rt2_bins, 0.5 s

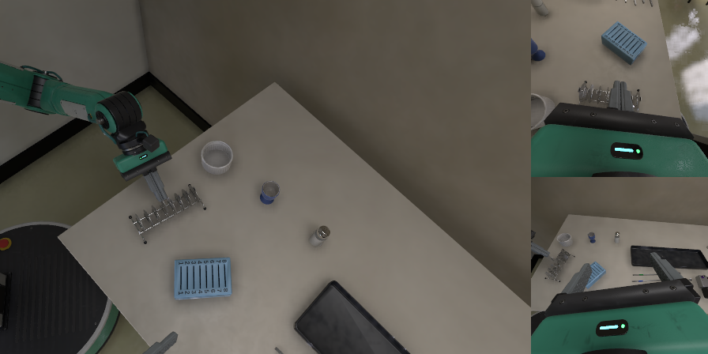R 549 -326 353, 75 48 -45, 62 -74 23, 110. L 510 47 137, 30 -65 -70, -91 -42 -1, 0. Camera 541 -311 960, 24 40 -88, 96 -20 18

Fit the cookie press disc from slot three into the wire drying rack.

0 128 128 128 128 128 128 0 128 129 120 128 128 128 255
